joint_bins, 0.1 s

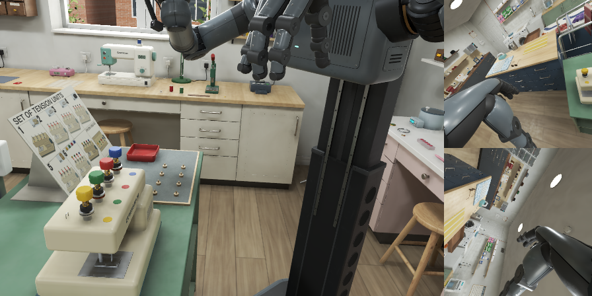R joints 28 54 -27 123 -17 -53 -2, 643 -237 621, 81 -57 -9, 57 76 30, 96, tips 17 -13 122, 29 106 123, 6 107 125, -18 107 121. L joints 37 67 -12 127 61 -95 48, 548 258 541, 0 0 -100, -100 0 0, 96, tips 17 13 122, 29 -106 123, 6 -107 125, -18 -107 121. Torso joints 865. Camera 858 515 597, -59 -70 -40, -78 62 6

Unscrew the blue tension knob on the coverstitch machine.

129 127 127 129 143 110 153 255 128 128 128 128 128 128 128 128 128 128 128 128 127 128 128 128 128 128 128 255 128 128 128 128 128 128 128 128 128 128 128 128 129
